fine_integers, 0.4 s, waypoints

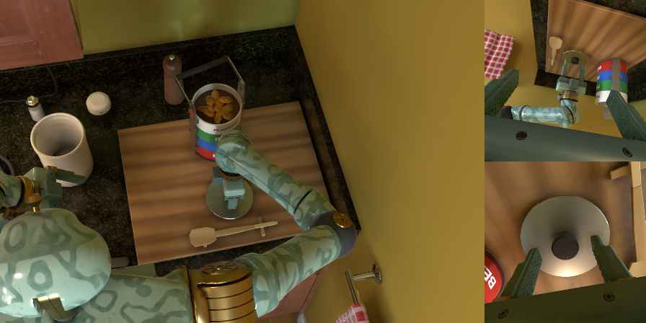R 401 -332 50, 0 0 -100, -100 6 0, 62. L 326 0 256, 3 -71 -70, 100 4 1, 110. Base. Camera -253 -162 1489, 45 -13 -88, -18 -98 5
40087,-33241,5040,21559,-22849,-4,6244,32557,-43,25617,17146,17812,-7097,11000,0,0,0

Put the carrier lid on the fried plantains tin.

40091,-33259,3537,21568,-22861,19,6244,32549,-51,25624,17147,17812,-7097,11000,15,1,3
